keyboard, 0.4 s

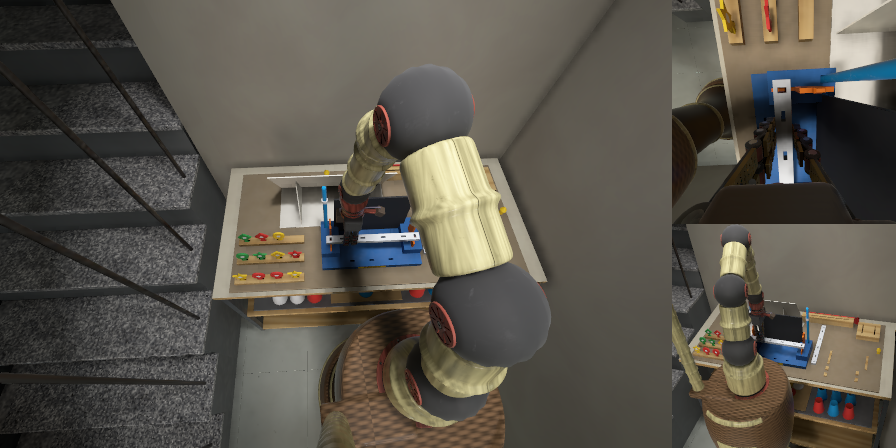R 48 897 444, -1 100 0, -4 0 100, 25. Base. Camera 1036, 0 88 48, 100 0 0

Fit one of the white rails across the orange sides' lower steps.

> f10 x4
